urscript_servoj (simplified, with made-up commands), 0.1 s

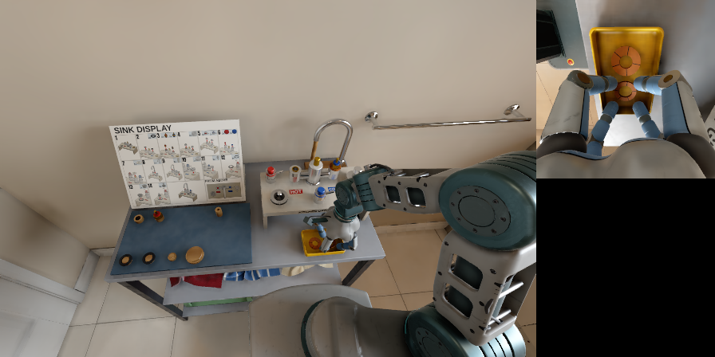R joints 100 -116 19 128 0 33 62, 325 -78 26, 0 0 -100, 70 -71 0, 42, tips 0 -31 158, 30 0 157, 0 30 157, -30 0 158. Torso joints 579. Base. Head -5 50. Camera 17 156 726, 64 -6 -77, -9 -100 0
servoj([1.7378, -2.0205, 0.3235, 2.2389, -0.0030, 0.5782, 1.0740])
rq_move(188)
set_thumb([0.000, -0.031, 0.158])
set_index([0.030, 0.000, 0.157])
set_middle([0.000, 0.030, 0.157])
set_ring([-0.030, 0.000, 0.158])
set_torso([0.579])
set_base([0.000, 0.000, 0.0000])
set_head([-0.0877, 0.8733])

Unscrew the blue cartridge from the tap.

servoj([1.7348, -2.0194, 0.2615, 2.2383, -0.0030, 0.6407, 1.0761])
set_ring([-0.031, 0.000, 0.158])
